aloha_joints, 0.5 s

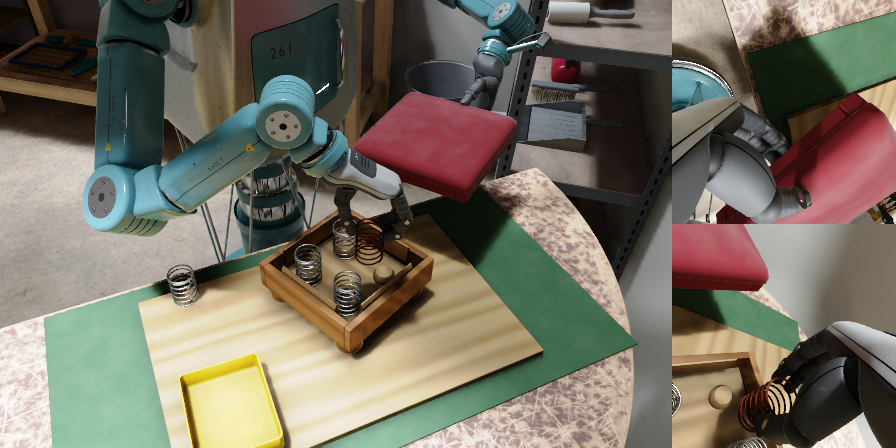R joints 42 35 -24 120 53 -90 3, 485 -171 923, 0 0 -100, 74 67 0, 34, tips 15 21 124, 22 70 126, 4 71 125. L joints 5 59 -8 123 101 -61 123, 391 175 921, 18 -98 4, -1 4 100, 35, tips 14 -23 124, 20 -73 125, 4 -74 125. Torso joints 265. Base. Camera 892 -621 1475, -54 51 -67, 69 72 -1
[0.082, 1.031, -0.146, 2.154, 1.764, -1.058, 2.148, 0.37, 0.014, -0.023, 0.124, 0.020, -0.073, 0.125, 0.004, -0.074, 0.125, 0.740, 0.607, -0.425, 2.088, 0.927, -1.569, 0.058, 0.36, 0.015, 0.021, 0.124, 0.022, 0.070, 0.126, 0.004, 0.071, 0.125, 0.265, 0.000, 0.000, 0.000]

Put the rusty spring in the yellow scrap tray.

[0.078, 1.029, -0.141, 2.154, 1.771, -1.056, 2.142, 0.21, 0.018, -0.061, 0.109, 0.020, -0.048, 0.117, 0.005, -0.061, 0.121, 0.602, 0.826, -0.170, 1.964, 1.174, -1.486, -0.224, 0.20, 0.016, 0.037, 0.120, 0.021, 0.059, 0.123, 0.004, 0.065, 0.124, 0.264, 0.000, 0.000, 0.000]
